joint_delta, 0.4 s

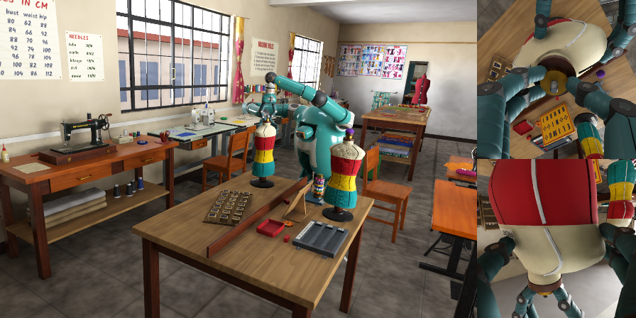R joints 85 63 -67 121 46 -24 -44, 503 30 1120, 50 81 -30, -86 52 -3, 92, tips 0 -56 146, 12 53 147, -12 53 147. L joints 123 35 -76 52 109 -107 31, 539 56 1203, 1 -1 -100, -96 28 -1, 20, tips 0 18 144, 12 -19 146, -12 -19 146. Torso joints 474. Base. Camera 1797 1561 1492, -55 -79 -27, -82 56 5

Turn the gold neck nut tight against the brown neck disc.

R502500495496506506495485t500512501i500488501m500489501 L480493550496460477092485t500470483i500526489m500525489 B500500500
